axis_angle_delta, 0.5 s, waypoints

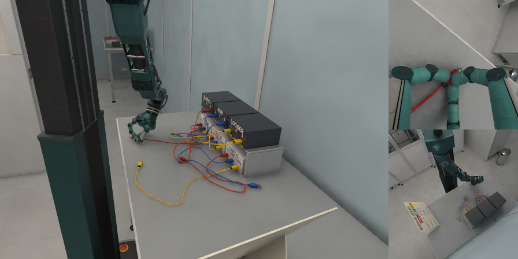R -32 346 8, -60 3 -80, -35 88 30, 8, tips 0 -14 136, 5 3 134, -14 8 136. Base. Camera 328 -772 596, -6 90 -42, 100 8 3

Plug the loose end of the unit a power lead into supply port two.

position: 1.2 2.5 5.1; rotation: 0.02 -0.02 -1.00 16.3; gripper: 0.0; thumb: 0.0 0.7 -0.5; index: -0.4 -0.2 -0.2; middle: 1.1 -0.7 -0.8
base: 0.0 0.0 0.0
